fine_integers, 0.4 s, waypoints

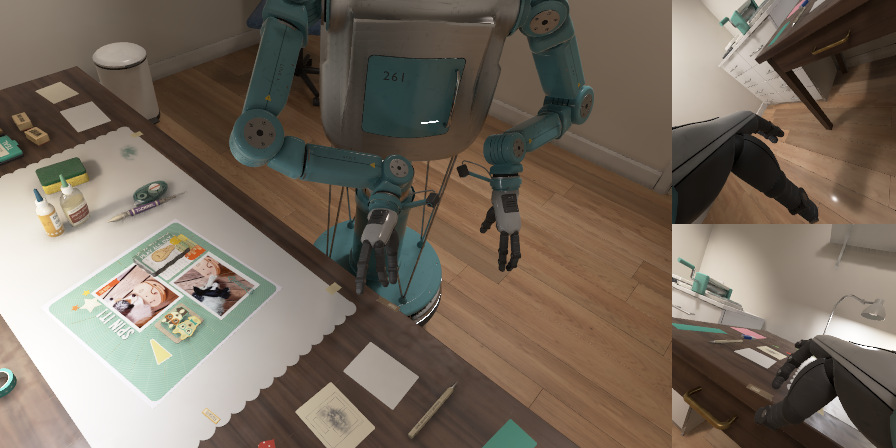R 509 -72 781, 61 8 -79, 70 -52 49, 74, tips 19 5 125, 21 45 120, 17 142 112. L 330 207 694, 0 0 -100, -98 -18 0, 96, tips 15 12 123, 21 -106 124, 4 -106 125. Camera 1095 -197 1498, -72 4 -69, 1 100 4
50857,-7235,78125,23816,13815,8762,7394,1926,475,12470,2090,4527,12002,1660,14212,11203,32992,20672,69444,24072,-20166,34,9600,1516,1193,12311,2121,-10562,12426,409,-10615,12531

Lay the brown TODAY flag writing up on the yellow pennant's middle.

52957,-6362,76902,19597,13379,11791,7440,1910,462,12468,2090,4521,12002,1697,14188,11252,33004,20668,69462,24072,-20167,37,9600,1515,1193,12311,2122,-10561,12426,408,-10614,12531
